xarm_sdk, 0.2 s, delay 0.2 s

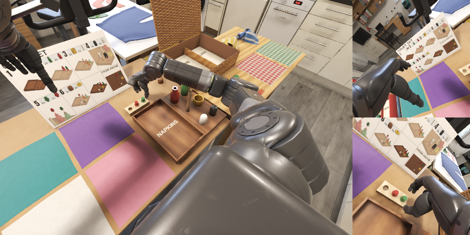R 542 -335 90, -1 1 -100, 100 2 -1, 43, tips 15 18 125, 23 75 126, 7 76 125, -10 40 66, -21 39 59. L 533 -52 344, -1 0 -100, -100 0 1, 96, tips 15 12 123, 21 -106 124, 4 -106 125, -13 -107 122, -28 -104 102. Base. Head -46 52. Camera 67 -57 611, 40 -45 -80, -72 -70 3
right.set_servo_cartesian([541.7, -335.3, 89.9, -179.6, -0.3, 90.9])
right.set_gripper_position(378)
right.move_thumb(15.1, 17.9, 124.6)
right.move_index(23.4, 75.2, 125.5)
right.move_middle(6.7, 75.9, 124.9)
right.move_ring(-9.8, 40.4, 66.1)
right.move_little(-21.4, 38.8, 59.4)
left.set_servo_cartesian([533.0, -52.3, 343.7, 179.7, 0.2, -90.0])
left.set_gripper_position(850)
left.move_thumb(15.1, 12.0, 123.1)
left.move_index(21.1, -105.7, 124.2)
left.move_middle(4.0, -106.2, 125.3)
left.move_ring(-12.5, -106.9, 121.6)
left.move_little(-28.1, -104.4, 102.2)
base.move(0.0, 0.0, 0.0)
head.move(-45.9, 51.5)

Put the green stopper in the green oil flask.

right.set_servo_cartesian([550.8, -337.5, 56.4, -179.8, -0.1, 90.6])
right.set_gripper_position(377)
right.move_thumb(15.2, 17.3, 124.6)
right.move_index(23.4, 75.1, 125.5)
right.move_middle(6.6, 75.5, 124.8)
right.move_ring(-9.9, 40.5, 65.6)
right.move_little(-21.4, 39.5, 59.1)
left.set_servo_cartesian([532.5, -52.6, 343.9, 179.7, 0.2, -90.0])
